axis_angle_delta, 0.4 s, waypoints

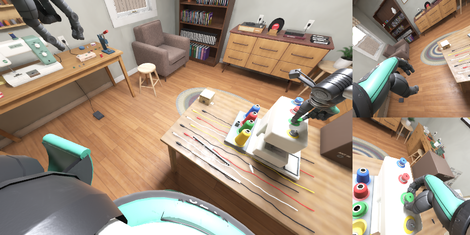R 552 -337 262, -1 0 -100, 64 -77 0, 30, tips 16 24 125, 24 69 125, 6 69 125, -10 40 63, -22 40 57. L 318 398 548, 13 0 -99, -99 0 -13, 40, tips 15 -19 125, 24 -74 126, 6 -74 125, -10 -40 66, -21 -40 59. Base. Head 20 48. Camera 93 27 644, 59 23 -77, 34 -94 -2

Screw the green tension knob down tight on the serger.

right position: -0.1 0.1 0.0; rotation: 0.01 0.00 1.00 47.8; gripper: 2.9; thumb: 0.0 0.1 0.0; index: 0.0 0.0 0.0; middle: 0.0 -0.1 0.0; ring: 0.0 0.0 0.1; little: 0.0 0.0 0.1
left position: 0.0 0.0 0.0; rotation: 0.93 -0.08 0.37 0.1; gripper: 4.0; thumb: 0.0 0.0 0.0; index: 0.0 -0.1 0.0; middle: 0.0 0.0 0.0; ring: 0.0 0.0 0.0; little: 0.0 0.0 0.0
base: 0.0 0.0 0.0
